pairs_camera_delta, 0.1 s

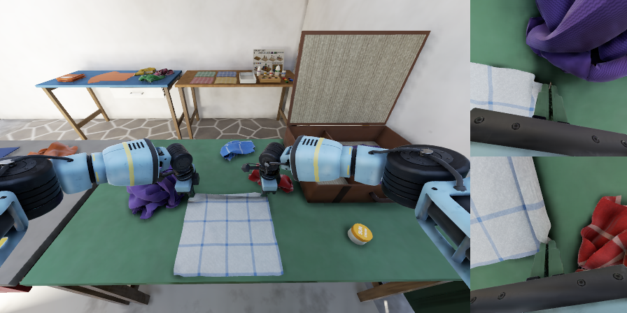R 119 150 647, -1 73 69, 0 -69 73, 2. L -179 153 646, 1 73 68, -1 -68 73, 2. Base. Head 0 41. Camera 1375, 0 -75 -66

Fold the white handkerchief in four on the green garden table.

R: position x=+2 y=-6 z=-23 rotation rx=+1.5 ry=+0.0 rz=+0.1 grip=+3 | L: position x=+0 y=-6 z=-23 rotation rx=+1.5 ry=-0.2 rz=+0.2 grip=+3 | base forward=+0 left=+0 turn_left=+0.0 | head pan=+0.0 tilt=+0.1
